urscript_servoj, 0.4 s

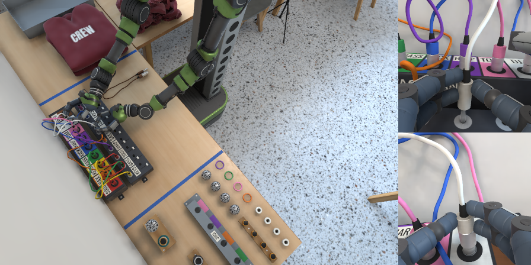R joints -20 24 44 127 -26 -36, 768 16 890, 99 0 -13, 0 -100 -3, 10, tips 0 -15 144, 12 9 146, -12 15 146. L joints -5 9 57 116 -40 -35, 694 120 853, 100 0 -4, 0 -100 -4, 8, tips 0 14 144, 12 -10 146, -12 -12 146. Torso joints 664. Base. Camera 697 696 2020, -29 -22 -93, -77 63 9
servoj([-0.3424, 0.4219, 0.7734, 2.2159, -0.4561, -0.6226]) # right
rq_move(235) # right
set_thumb([0.000, -0.015, 0.144]) # right
set_index([0.012, 0.009, 0.146]) # right
set_middle([-0.012, 0.015, 0.146]) # right
servoj([-0.0791, 0.1489, 0.9983, 2.0278, -0.6986, -0.6137]) # left
rq_move(239) # left
set_thumb([0.000, 0.014, 0.144]) # left
set_index([0.012, -0.010, 0.146]) # left
set_middle([-0.012, -0.012, 0.146]) # left
set_torso([0.664])
set_base([0.000, 0.000, 0.0000])

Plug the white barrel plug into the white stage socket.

servoj([-0.3428, 0.4418, 0.7171, 2.2725, -0.4784, -0.6852]) # right
rq_move(255) # right
set_thumb([0.000, 0.002, 0.136]) # right
set_index([0.012, -0.006, 0.139]) # right
set_middle([-0.012, 0.001, 0.140]) # right
servoj([-0.0781, 0.1673, 0.9449, 2.0612, -0.7148, -0.6598]) # left
rq_move(255) # left
set_thumb([0.000, 0.002, 0.139]) # left
set_index([0.012, 0.002, 0.141]) # left
set_middle([-0.012, -0.002, 0.142]) # left
set_base([0.000, 0.000, -0.0002])
